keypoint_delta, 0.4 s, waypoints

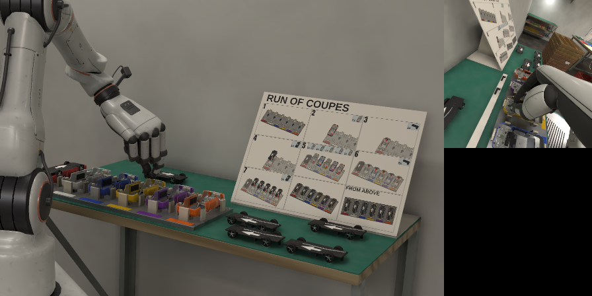R -155 426 1696, 16 96 23, 81 1 -59, 0, tips 21 54 176, 23 80 178, 9 63 90, -14 59 80, -31 59 73. Base. Camera 497, 1 21 98, 100 -5 0

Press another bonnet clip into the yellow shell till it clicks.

R498503490499502497499501497t501508498i501492497m500501499r500500500l501500500 B500500500
